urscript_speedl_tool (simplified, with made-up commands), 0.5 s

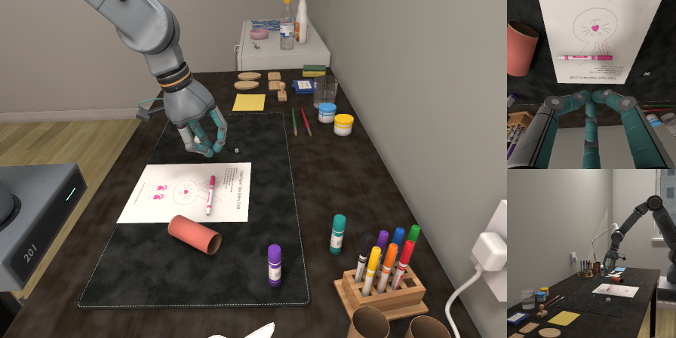R -105 347 565, 26 96 9, 43 -20 88, 4, tips 0 -10 146, 9 5 146, -9 5 147. Camera 480, -3 58 81, 100 5 0

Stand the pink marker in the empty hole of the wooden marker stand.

speedl(in_tool([0.019, 0.022, 0.002, 0.28, 0.13, -0.20]), a=5)
rq_move(219)
set_thumb([0.000, -0.015, 0.000])
set_index([0.015, 0.008, 0.000])
set_middle([-0.015, 0.008, 0.001])
